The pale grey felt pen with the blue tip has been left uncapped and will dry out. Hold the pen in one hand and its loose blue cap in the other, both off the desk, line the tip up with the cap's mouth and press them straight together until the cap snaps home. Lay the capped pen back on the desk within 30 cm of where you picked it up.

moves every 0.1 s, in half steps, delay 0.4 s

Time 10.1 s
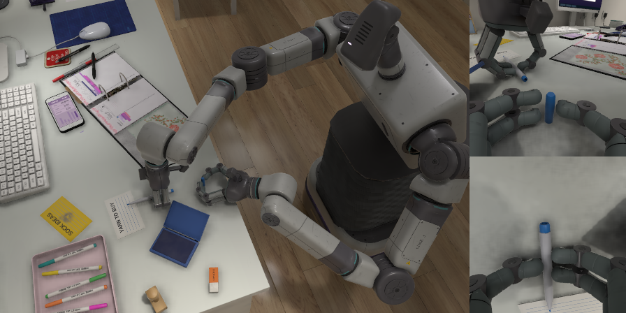C555 R447748385489599488536493407007t500487626i512511627m488511628e512702469 L477742394407527526527500596013t500517629i512487631m488487631e605763335

Ri500496500 Lt500499498i500502498m500501498
Ri500495499m500495498 Lt500497498m500502498
Rt500505498
Lt500496499i500503499m500503499
hold
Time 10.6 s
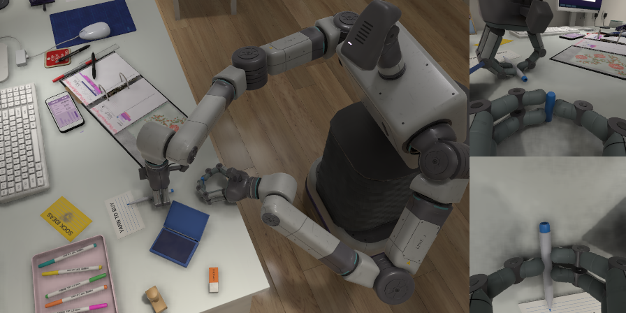C555 R447748385489599488536493407005t500488627i512510628m488510629e512702469 L477742394407527526527500596006t500514630i512491632m488491631e605763335

hold
R503496505 L501488502
R503488505 L501480502
R503478505 L501474502
R503468505t500504498i500497500m500496499 L502470504
